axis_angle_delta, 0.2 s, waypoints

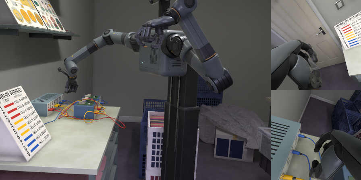R 422 -650 938, 31 -9 -95, -67 -73 -15, 11, tips 17 27 107, 26 65 109, 6 44 75, -13 40 66. L 391 439 1297, 20 -2 -98, -97 11 -20, 10, tips 18 -28 107, 26 -65 109, 6 -44 75, -13 -40 67. Base. Camera 923 1380 1307, -45 -88 -16, -89 45 4

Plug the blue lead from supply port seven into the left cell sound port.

right position: 3.6 4.4 2.7; rotation: -0.09 0.05 0.99 8.6; gripper: 1.1; thumb: 0.0 0.0 0.0; index: 0.1 0.0 0.0; middle: 0.0 0.0 0.0; ring: 0.0 0.1 -0.2
left position: 0.1 0.1 0.0; rotation: -0.81 0.59 -0.09 0.1; gripper: 1.0; thumb: 0.0 0.0 -0.1; index: 0.0 0.0 0.0; middle: 0.0 0.0 0.1; ring: 0.0 -0.1 0.0
base: 0.0 0.0 0.1
